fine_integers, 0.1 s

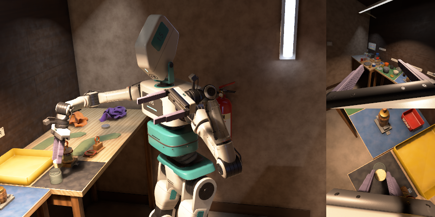R 604 -181 117, 28 3 -96, 12 -99 0, 43. L 369 397 478, 100 -6 -7, -3 -96 29, 128. Base. Camera 954 1556 921, -46 -83 -32, -86 50 -6
60407,-18142,11651,-30883,-1857,-4474,4287,36883,39657,47818,21232,2530,19633,12800,0,0,0

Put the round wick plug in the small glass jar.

61922,-17498,11239,-30603,-1830,-5647,4077,36878,39655,47820,21232,2529,19634,12800,-1,2,1
